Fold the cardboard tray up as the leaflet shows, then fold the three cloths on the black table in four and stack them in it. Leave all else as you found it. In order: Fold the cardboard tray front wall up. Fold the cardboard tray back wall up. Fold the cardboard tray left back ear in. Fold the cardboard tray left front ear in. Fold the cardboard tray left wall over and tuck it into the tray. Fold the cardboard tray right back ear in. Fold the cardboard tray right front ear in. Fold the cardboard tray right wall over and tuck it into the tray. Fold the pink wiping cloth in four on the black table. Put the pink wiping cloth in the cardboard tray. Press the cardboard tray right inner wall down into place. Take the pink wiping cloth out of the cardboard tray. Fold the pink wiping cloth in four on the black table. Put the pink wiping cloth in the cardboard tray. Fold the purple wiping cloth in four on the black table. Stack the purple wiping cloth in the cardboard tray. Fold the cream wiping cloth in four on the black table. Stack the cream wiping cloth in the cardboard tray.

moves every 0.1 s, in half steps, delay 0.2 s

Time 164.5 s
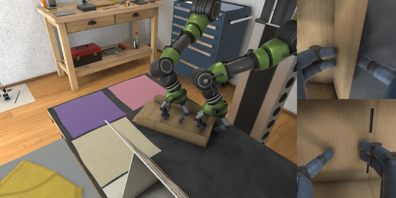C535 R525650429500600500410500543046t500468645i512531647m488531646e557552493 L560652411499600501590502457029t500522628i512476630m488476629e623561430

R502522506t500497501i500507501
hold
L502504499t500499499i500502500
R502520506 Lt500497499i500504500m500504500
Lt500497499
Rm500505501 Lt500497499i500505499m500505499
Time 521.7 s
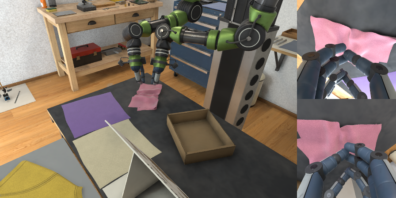C535 R487633478519597514507484599000t500496644i512505646m488504646e548563536 L505634476484597516493515401000t500504643i512491646m488497646e590563444

R483498506498488507500t500497500i500502500m500502500 L503500501t500503501i500500501m500497500
R466498512498474511500t500494501i500504501m500506501 L503502501498500501500t500508501i500498500m500492500
R455500516497464516500t500489501i500508501m500511501 L503504501497500499500t500512502i500496501m500488501
R449500518498458518500t500492501i500506501m500508501 Lt500508501i500497500m500491501
R449498518496458518500t500492501i500507500m500508500 L502504499497500499500t500507501i500495501m500492501
R451498517495458517500i500505500m500505500 L502506499t500505500i500495500m500495500
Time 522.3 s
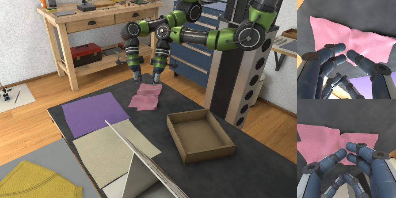C535 R482633479512598515496485599001t500490645i512509646m488508647e547563535 L505634476484598515493515401003t500511644i512489646m488491646e590563444

R455498516495460517500t500495500i500506500m500506500 L503506501496502499500t500505500i500495500m500495500
R456498514498460518500t500496500i500505500 L503506501
R457500511498458518500t500496500i500505500m500504500 L500508500497500497500
R458500508496458518500t500496500i500504500m500504500 L496508499497500497500t500500501m500500499
R462500505496458518500t500496500i500504500m500504500 L492510501496500495500
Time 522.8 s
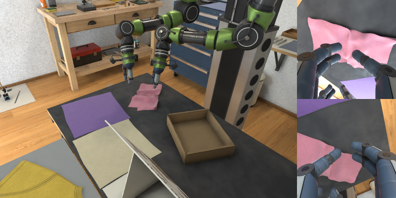C535 R471633483495599513468486594019t500481645i512517647m488518647e544564533 L505635476485598513492512401020t500519645i512483647m488482647e589563445

R465498502497460516500t500497500i500504500m500504500 L490512501494500496500
R468498499501458515500 L488514502496500495500t500499500
R470498498504456511500t500498500 L484514502497500497500
R471500496508454510500t500499500 L484516502497500497500
R471500496508454510500t500499500i500501500 L481516500496500495500
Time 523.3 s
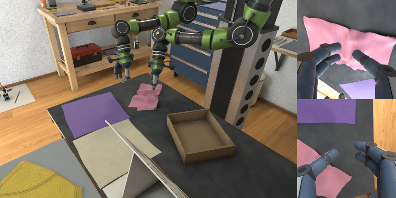C535 R462633484479598506442482580030t500476645i512523647m488523647e540563531 L503638476489599510493510401020t500519646i512482647m488482646e584562447

R470500494508454510500 L482518502496500495500
R471498496508454510500t500499500m500501500 L482516502496502495500
R473498495509454507500 L486516503494502496500
R475500494509454507500t500499500i500501500m500501500 L487516500
R474500492510454509500 L490516501497500497500
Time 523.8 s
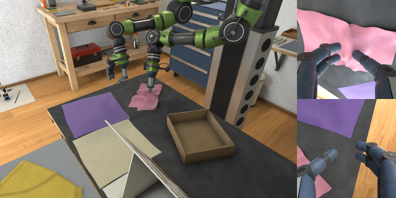C535 R455634483470595503420474554032t500475645i512524647m488524647e534563528 L499642476492599508493507401020t500519646i512482647m488482646e577560451

R474500492510454509500t500499500i500501500m500501500 L494516500497500497500
R474500492510454509500 L496514501497500497500
R476500492508454510500t500499500i500501500m500501500 L500514500
R476500492508454510500 L502512499497500499500
R478500493508454510500t500499500i500501500m500501500 L502512499
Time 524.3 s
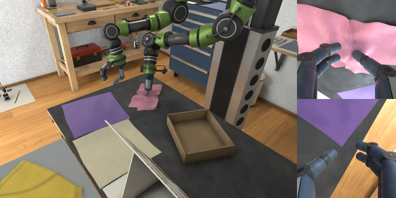C535 R448634481464593497409466522035t500473645i512525647m488525647e528562525 L496646477495600505493505400020t500519646i512482647m488482646e571557454

R478500491510454509500 L502512499499500498500
R480500490510454509500t500499500i500501500m500501500 L504512499
R480500490510454509500 L502512499499500498500
R482500492507458508500 L502510499
R489500493506470506500 L503506501
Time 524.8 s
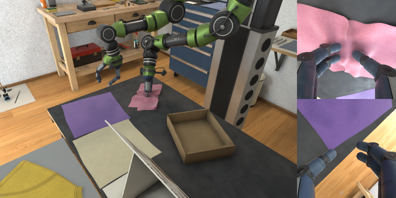C535 R443634479460591489410459487037t500472645i512526647m488526647e524561523 L496649477497600504493504400020t500519646i512482647m488482646e569556455

hold
hold
hold
hold
L502500499
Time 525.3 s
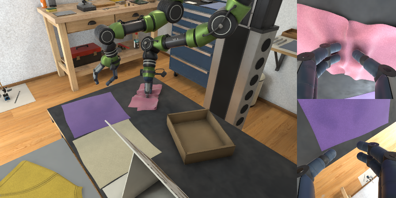C535 R440635478459590485416456468038t500472645i512527647m488526647e523560521 L496650477497600503493503400020t500519646i512482647m488482646e568556456

R502498499
Lt500502500i500498500m500498501
L502504499
L502506499t500504500i500497500m500497500
L502510499t500504500
hold
Lt500505501
L504506499t500508501i500495500m500497500
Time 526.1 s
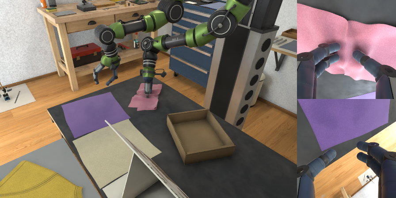C535 R440635478459590485416456468038t500472645i512527647m488526647e523560521 L496651477497600503493503400023t500520645i512480647m488480647e567555457

Lt500509501i500494500
Lt500509501i500494500
Lt500508502i500495501
Lt500511502i500493501m500496500
L505508496t500511502i500493501
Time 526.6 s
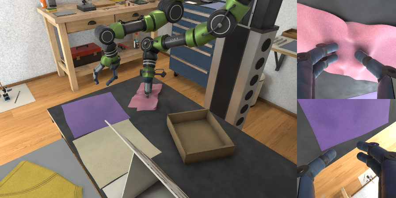C535 R440635478459590485416456468038t500472645i512527647m488526647e523560521 L496651477497600503493503400030t500524644i512476646m488477646e567555457

L505508496t500515501i500490500m500494500
hold
L505506496t500512501i500493500
Lt500506501i500497500m500501500
Lt500496501i500504500m500504500
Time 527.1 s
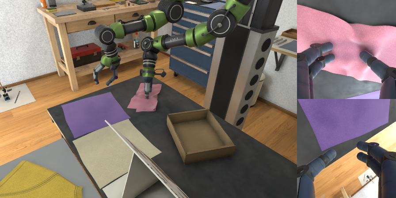C535 R440635478459590485416456468038t500472645i512527647m488526647e523560521 L496651477497600503493502400048t500534645i512467646m488471647e567555457

L506508498t500490499i500509499m500507499
Lt500489499i500509499m500506499
Lm500505499
Lt500494499i500505499m500504499
Lt500495500i500505500m500505500
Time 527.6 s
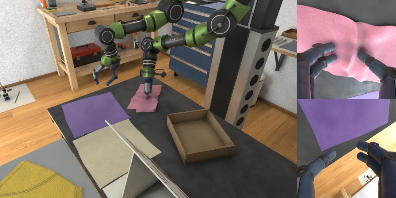C535 R440635478459590485416456468038t500472645i512527647m488526647e523560521 L496651477497600502493502400035t500527644i512473646m488477646e567555457

Lt500496500i500505500m500504500
R502498499 Lt500496500i500504500m500503500
Lt500496500i500504500m500504500
L506508498i500504500
Lt500497500i500504500m500504499
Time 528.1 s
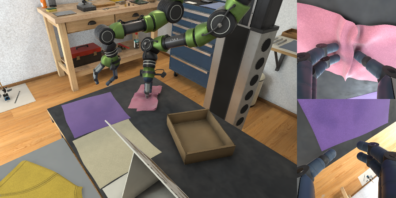C535 R440635478459590485416456468038t500472645i512527647m488526647e523560521 L496651477497600503493503400024t500521643i512478645m488482645e567555457

Lt500497500i500504500
Lm500503499
Lt500498500i500503500
Lt500498500m500502500
Lm500502500
Li500502500
Lm500502500
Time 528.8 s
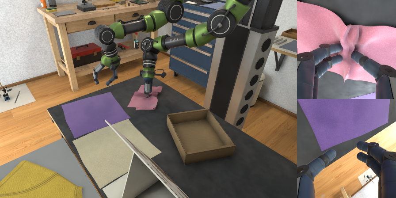C535 R440635478459590485416456468038t500472645i512527647m488526647e523560521 L496651477497600503493503400012t500515642i512484644m488487645e567555457

Lt500498500m500502500
hold
Li500502500m500502500
Lt500493498i500506499m500506498
Lt500487495i500511497m500512496
Lt500486495i500511497m500512496
Lt500488495i500510497m500512496
Li500509497
Lt500488495i500509497m500513495
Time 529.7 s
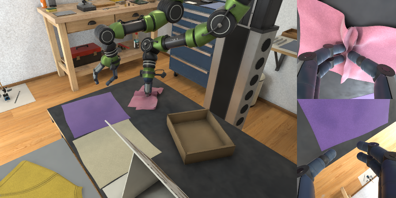C535 R440635478459590485416456468038t500472645i512527647m488526647e523560521 L496651477497600504493503400003t500510641i512489643m488489644e567555457

hold
Li500509497
hold
hold
Lt500489495i500509497m500512496
hold
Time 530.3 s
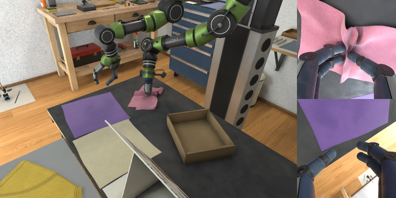C535 R440635478459590485416456468038t500472645i512527647m488526647e523560521 L496651477497600504493504400000t500508641i512491643m488491644e567555457

L506502498
L505498496t500488495m500512495
L505492496
L504486499i500510496m500512495
L502482499
L502478499503500501500t500487494m500513495
L504474499507498502500
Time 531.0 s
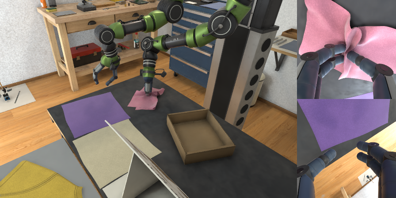C535 R440635478459590485416456468038t500472645i512527647m488526647e523560521 L496650477497600503493503400000t500509642i512491644m488492645e568556456

L504472499509498501500i500510496
L504472499509498501500
L502470499507498502500
L502468499507498502500m500513494
L502466499507498502500
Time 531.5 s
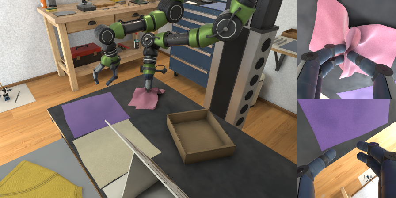C535 R440635478459590485416456468038t500472645i512527647m488526647e523560521 L496645477496600508494508401000t500509642i512491644m488492645e572558453

L502464499509498501500
L504464499509498501500i500511496
L503462497507496502500
L503458497507496502500
L504456499507498502500m500514494
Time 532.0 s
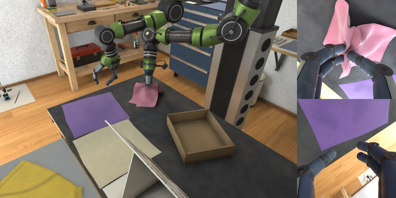C535 R440635478459590485416456468038t500472645i512527647m488526647e523560521 L496637477495599514495514401000t500509642i512491644m488492645e576559451

L504454499509498501500t500486493
L502452499509498501500
L504452499509498501500
L504450499507498502500
L504448499507498502500
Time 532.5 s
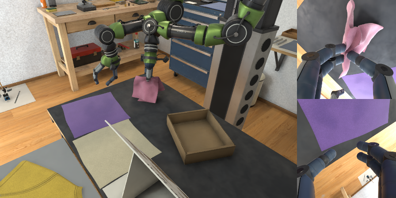C535 R440635478459590485416456468038t500472645i512527647m488526647e523560521 L496627477493598520497520402000t500509642i512492645m488492645e579560448

L502454499
L502472499
L502488499502500499500
hold
hold
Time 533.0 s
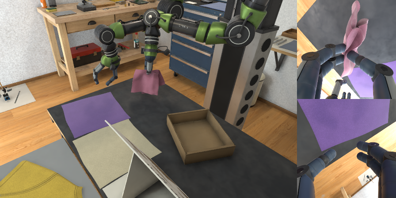C535 R440635478459590485416456468038t500472645i512527647m488526647e523560521 L496619477492597523498523403000t500509642i512492645m488492645e581561447

hold
hold
hold
hold
hold
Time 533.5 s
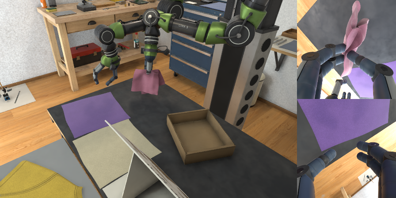C535 R440635478459590485416456468038t500472645i512527647m488526647e523560521 L496619477492597524498524403000t500509642i512492645m488492645e581561447

hold
hold
hold
hold
hold
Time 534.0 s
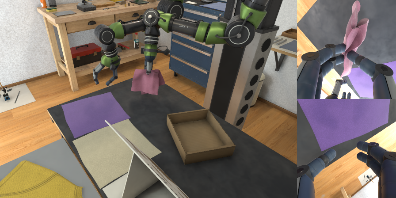C535 R440635478459590485416456468038t500472645i512527647m488526647e523560521 L496619477492597524498524403000t500509642i512492645m488492645e581561447

hold
hold
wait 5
L534498488502496499500
L563498475504494499500
L585500463506492498500
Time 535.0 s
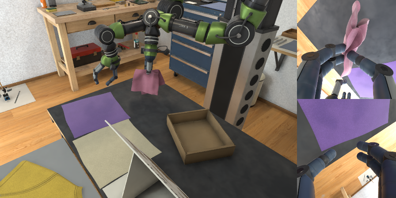C535 R440635478459590485416456468038t500472645i512527647m488526647e523560521 L496619477492597524498524403000t500509642i512492645m488492645e581561447

L585500459506492498500
L581500458508490497500
L576500456508490497500
L569500454506490498500
L564500454505492496500
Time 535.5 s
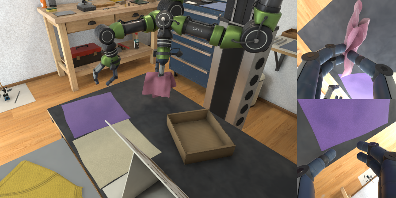C535 R440635478459590485416456468038t500472645i512527647m488526647e523560521 L511619470492596527504527404000t500509642i512492645m488492645e595563441

L562500453505492496500
L559502451505492496500
L556502448506490498500
L551502448506490498500
L549502446506490498500
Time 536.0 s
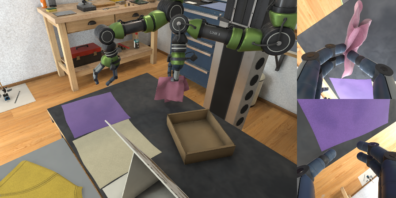C535 R440635478459590485416456468038t500472645i512527647m488526647e523560521 L525619460492595531511531406000t500509642i512492645m488492645e610563436

L544502446505492496500
L542502445505490496500
L539504442505492496500
L534506439506494498500
L528512435504496501500
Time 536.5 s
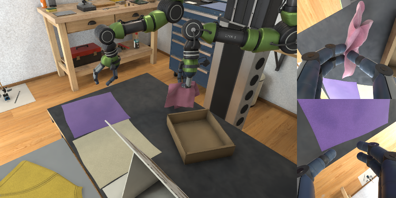C535 R440635478459590485416456468038t500472645i512527647m488526647e523560521 L535619448492593535518536408000t500509642i512492645m488492645e622561436

L521516433504498501500
L517522434504500501500
L514524438
L513524442
L514524444496500501500
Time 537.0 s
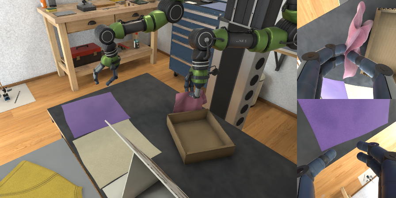C535 R440635478459590485416456468038t500472645i512527647m488526647e522560521 L541622434492592539521540411000t500509642i512492645m488492645e627560443

L515526448
L514526450
L512526451496500499500
L512524451493500498500
L513524453490500497500
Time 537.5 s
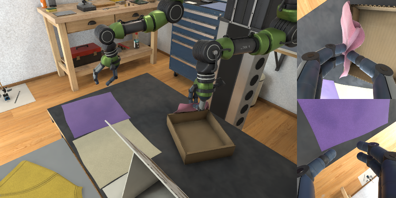C535 R440635478459590485416456468038t500472645i512527647m488526647e522560521 L543628422491592539521540411000t500509642i512492645m488492645e624560448

L512524455489500498500
L511524458487500498500
L512524457487500498500
L513522459487500498500
L511522460486500496500
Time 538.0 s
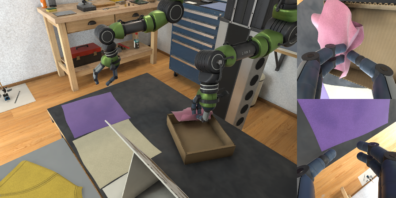C535 R440635478459590485416456468038t500472645i512527647m488526647e523560521 L545633412493594533521534408000t500509642i512492645m488492645e621561449

L510522462486500496500
L510522462486500496500
L511522464487500498500
L509520467487500498500
L508518469486500496500
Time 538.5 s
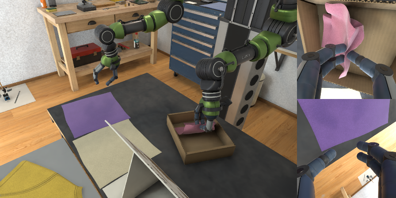C535 R440635478459590485416456468038t500472645i512527647m488526647e523560521 L548638403495597524522525406000t500509642i512492645m488492645e619561449

L508516474486500496500
L506516476489500498500
L507516478489500498500
L506514481491500499500
L507512483490500497500
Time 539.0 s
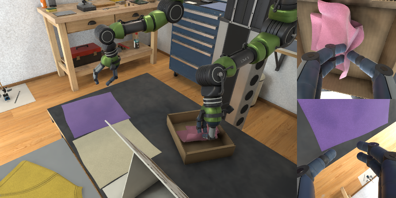C535 R440635478459590485416456468038t500472645i512527647m488526647e523560521 L549643396497599515522515404000t500509642i512492645m488492645e617561449

L505510485491498499500
L505508490
L502504495496500499500
L502500499
hold
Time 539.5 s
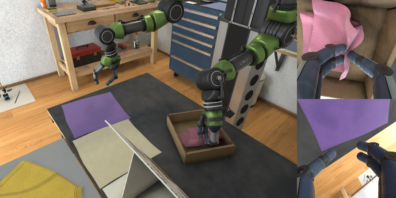C535 R440635478459590485416456468038t500472645i512527647m488526647e523560521 L550646392498600509523509403000t500509642i512492645m488492645e617562448

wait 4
Lt500487495i500509496m500512495
Lt500495499i500504499m500505498
Lt500506502i500494501m500494500
Lt500509503i500492502m500491501
Lt500510503i500491502m500490501
Lt500506502i500495501m500494501
